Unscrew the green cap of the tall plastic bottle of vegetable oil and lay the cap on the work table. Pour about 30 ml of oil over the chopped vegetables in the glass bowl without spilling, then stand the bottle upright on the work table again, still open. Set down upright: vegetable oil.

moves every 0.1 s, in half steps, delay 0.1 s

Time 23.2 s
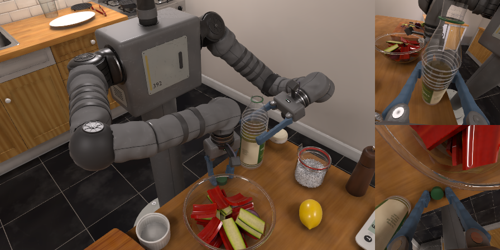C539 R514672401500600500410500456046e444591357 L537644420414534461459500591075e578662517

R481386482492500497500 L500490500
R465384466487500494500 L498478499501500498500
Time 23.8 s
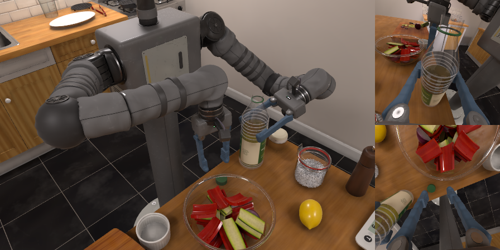C539 R506647392507599489410501456052e427574356 L536639419414535463459496591078e580659512

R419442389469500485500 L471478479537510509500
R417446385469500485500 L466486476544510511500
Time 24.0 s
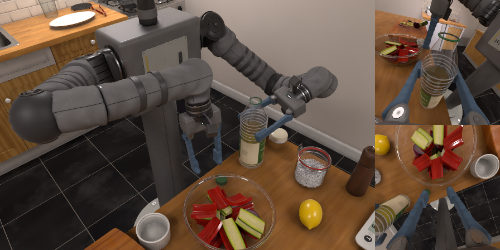C539 R500642383511598481410502456052e416571357 L534637418412536468462488592079e581657507

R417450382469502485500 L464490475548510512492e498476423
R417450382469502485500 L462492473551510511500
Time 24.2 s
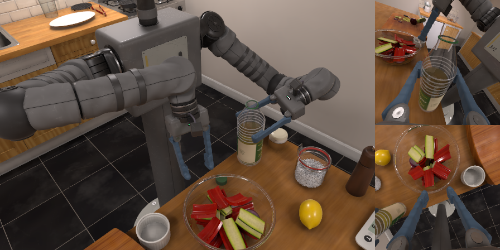C539 R493638374516595473410502456052e404571358 L532636416410536475465476590080e581655502

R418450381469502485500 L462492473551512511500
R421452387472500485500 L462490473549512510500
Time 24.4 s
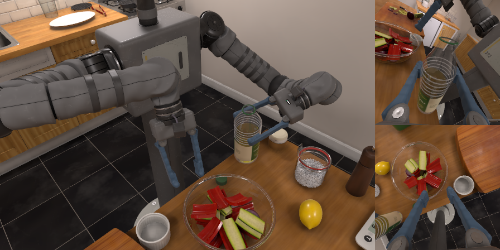C539 R487634364520592466410503456052e392572360 L529635413408536483469462587080e581653495

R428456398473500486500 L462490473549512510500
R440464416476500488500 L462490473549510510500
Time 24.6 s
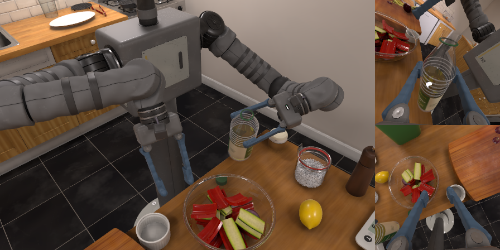C539 R480630355524588459411503455052e381575363 L526635411407535491473450582075e580651489

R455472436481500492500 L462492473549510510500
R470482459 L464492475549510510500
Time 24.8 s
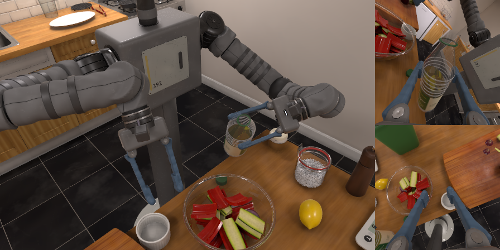C539 R476627349527584453411503455052e375578366 L523634409405532498478438575075e579649484

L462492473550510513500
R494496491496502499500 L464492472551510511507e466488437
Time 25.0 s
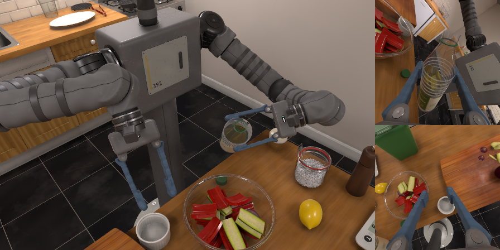C539 R473626345528583451411503455052e372579367 L520634407405529505482428567075e577648479

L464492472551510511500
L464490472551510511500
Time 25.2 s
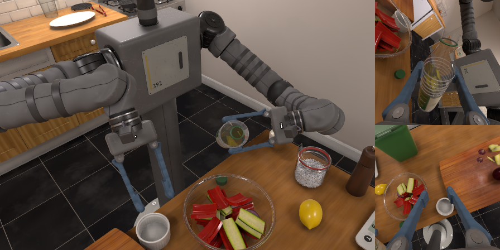C539 R473625345528582450411503455052e372579367 L517633405404524512487419557075e574647474

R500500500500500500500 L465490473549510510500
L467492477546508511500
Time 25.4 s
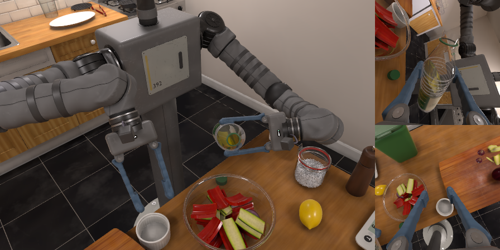C539 R473625345528582450410503456052e372579367 L514633403404519518491412546075e571646469

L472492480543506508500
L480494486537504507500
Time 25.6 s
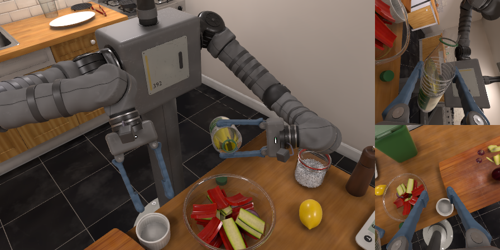C539 R473625344528582450411503455052e372579367 L511632401404514522495407535076e568645466

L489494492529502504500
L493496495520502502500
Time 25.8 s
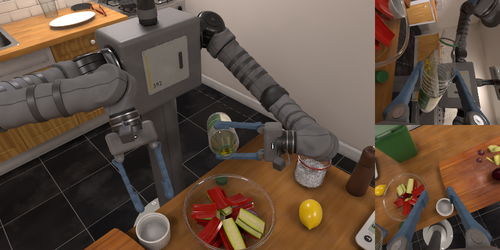C539 R473625345528582450411503455052e372579367 L510632400404510525497404526076e567645464

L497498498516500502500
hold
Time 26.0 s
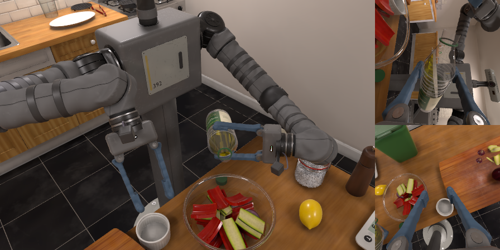C539 R473625345528582450411503455052e372579367 L509632399404508526498402522076e566645464

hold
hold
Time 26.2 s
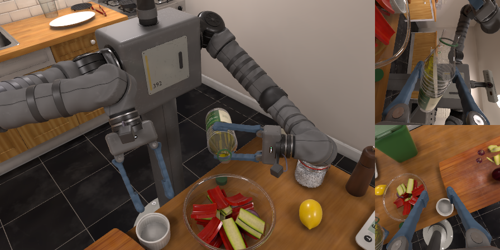C539 R473625345528582450411503455052e372579367 L509632399404507526498402519076e566645464

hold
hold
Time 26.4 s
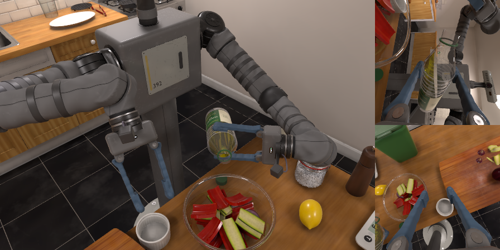C539 R473625345528582450411503455052e372579367 L509632399404507526498402519076e566645464

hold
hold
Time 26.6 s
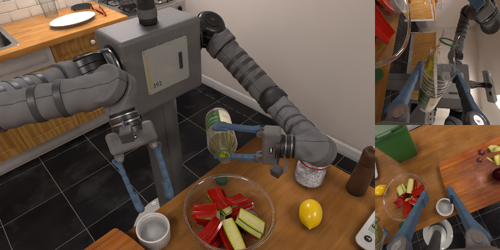C539 R473625345528582450411503455052e372579367 L509632399404507526498402519076e566645464

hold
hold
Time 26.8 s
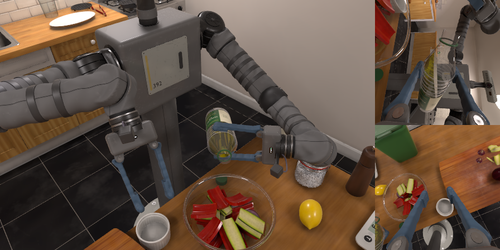C539 R473625345528582450411503455052e372579367 L509632399404507526498402519076e566645464

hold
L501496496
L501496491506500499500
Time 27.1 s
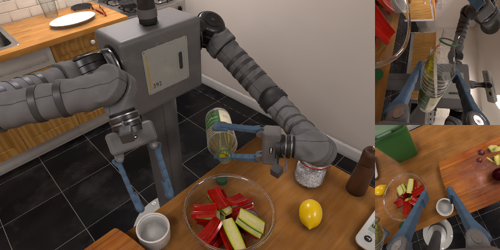C539 R473625345528582450411503455052e372579367 L509632399404507526498402519076e566645464

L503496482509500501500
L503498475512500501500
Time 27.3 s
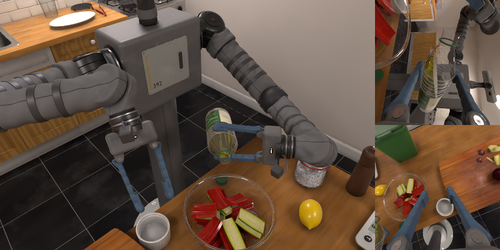C539 R473625345528582450411503455052e372579367 L509632398404507526498402518076e566644463

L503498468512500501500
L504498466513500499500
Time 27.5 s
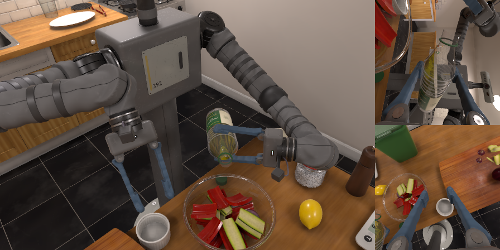C539 R473625345528582450411503455052e372579367 L510632396404505526499401516076e565642461

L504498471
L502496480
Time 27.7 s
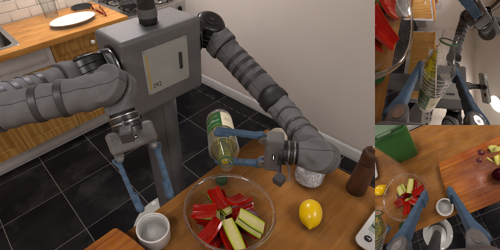C539 R473625345528582450411503455052e372579367 L510632393404505527499401514076e564640458

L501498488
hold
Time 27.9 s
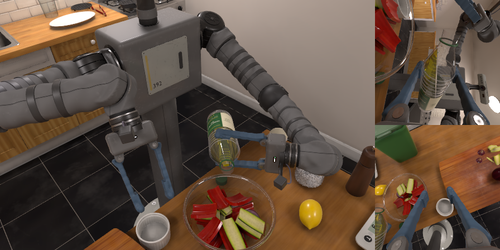C539 R473625345528582450411503455052e372579367 L510632392404505526498401513076e564639457

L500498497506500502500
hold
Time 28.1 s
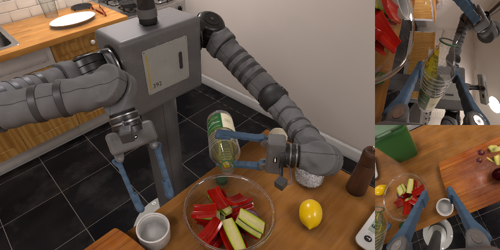C539 R473625345528582450411503455052e372579367 L510632392404505526499401513076e564638457

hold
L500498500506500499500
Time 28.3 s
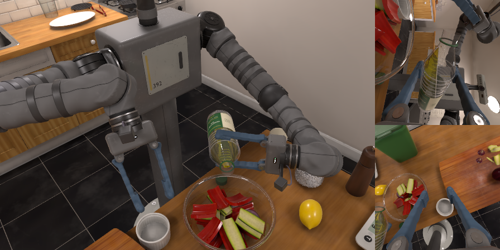C539 R473625345528582450411503455052e372579367 L510632391404504526499401512076e564638457

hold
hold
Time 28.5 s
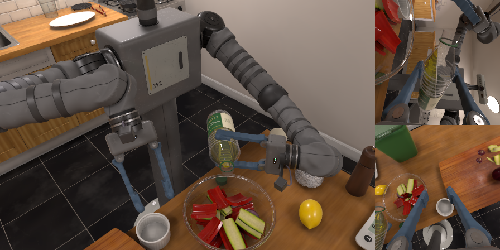C539 R473625345528582450411503455052e372579367 L510632391404504526499401512076e564638457

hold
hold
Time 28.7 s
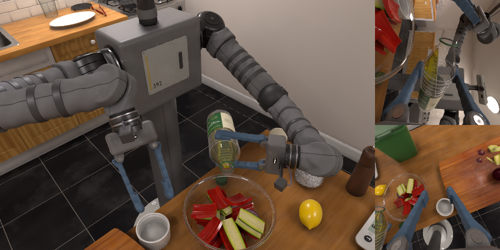C539 R473625345528582450411503455052e372579367 L510632391404504526499401511076e564638457

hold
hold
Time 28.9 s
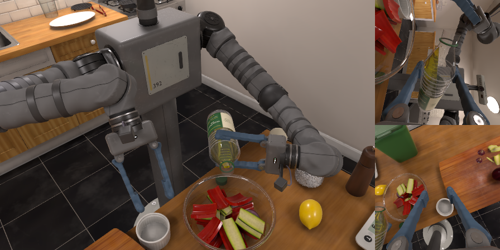C539 R473625345528582450411503455052e372579367 L510632391404504526499401511076e564638457

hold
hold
